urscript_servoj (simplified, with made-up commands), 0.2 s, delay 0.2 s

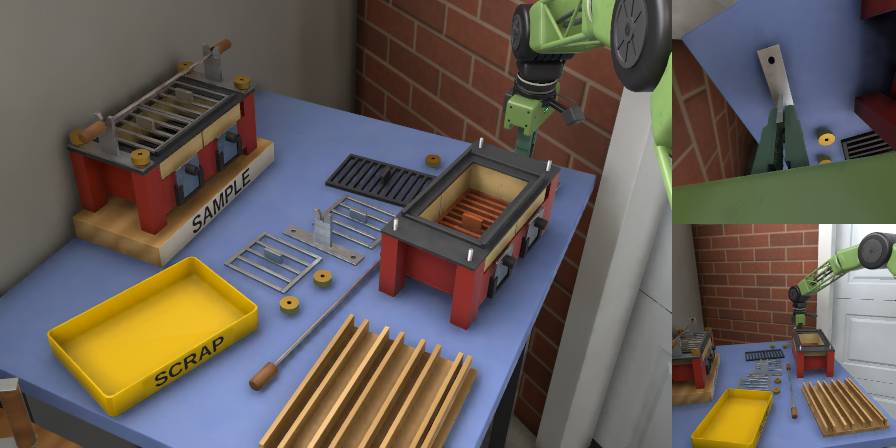R joints 17 60 60 0 60 -52, 1054 -309 35, 0 0 -100, -57 82 0, 5. Torso joints 560. Base. Camera 65 416 797, 74 -29 -60, -35 -94 1
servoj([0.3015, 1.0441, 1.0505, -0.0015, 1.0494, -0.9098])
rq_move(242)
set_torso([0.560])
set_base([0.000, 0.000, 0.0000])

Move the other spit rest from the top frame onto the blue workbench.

servoj([0.3013, 1.0524, 1.0536, -0.0015, 1.0380, -0.9096])
rq_move(255)
set_base([0.000, 0.000, -0.0002])
